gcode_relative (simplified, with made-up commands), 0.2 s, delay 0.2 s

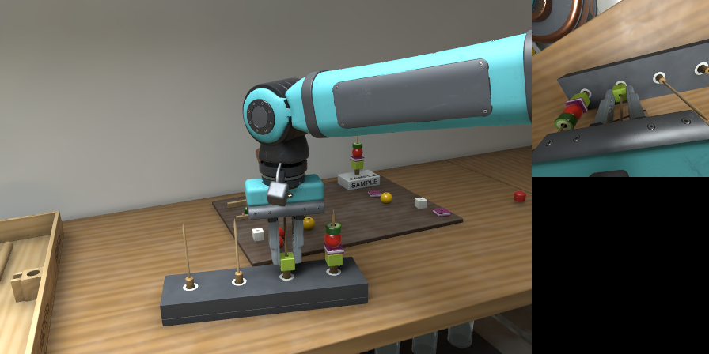R 455 433 75, 0 0 -100, -7 100 0, 22. Base. Camera -182 475 419, 95 -3 -32, -4 -100 -5

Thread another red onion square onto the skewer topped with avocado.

G91 G1 X0.6 Y0.0 Z0.5 A0.0 B0.0 C0.0 S35.7
